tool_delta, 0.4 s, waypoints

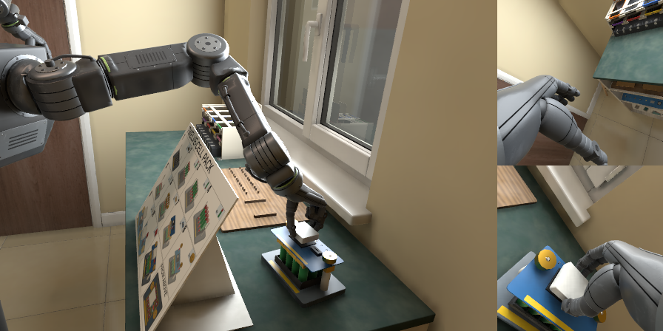R 143 394 626, 9 98 -15, 89 -1 46, 39, tips 12 11 104, 20 62 105, 5 62 105, -9 36 47, -18 35 43. L -676 152 1160, 0 100 0, -28 0 -96, 81, tips 13 10 103, 18 -89 104, 3 -90 105, -11 -90 102, -24 -88 86. Base. Camera 500, 2 38 93, 100 -6 0

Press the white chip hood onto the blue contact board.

R502500512500499500486t501519497i499490498m500491497r500500500l500500500 L500500500500500500500 B500500500
